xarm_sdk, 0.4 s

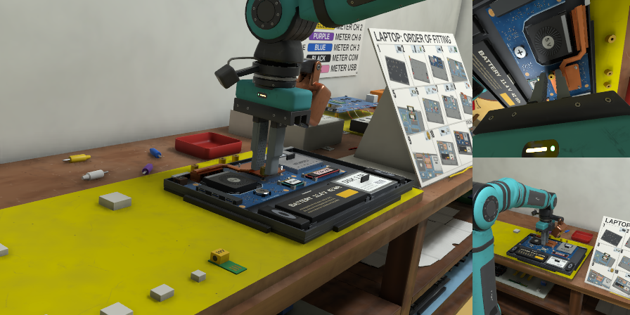R 579 -102 855, 0 0 -100, 94 -35 0, 17. Camera 317 675 1086, 36 -90 -27, -91 -39 10
arm.set_servo_cartesian([578.6, -101.6, 855.1, -179.9, -0.1, 69.5])
arm.set_gripper_position(132)

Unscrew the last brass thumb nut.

arm.set_servo_cartesian([578.6, -101.4, 855.1, -179.8, -0.1, 69.0])
arm.set_gripper_position(1)
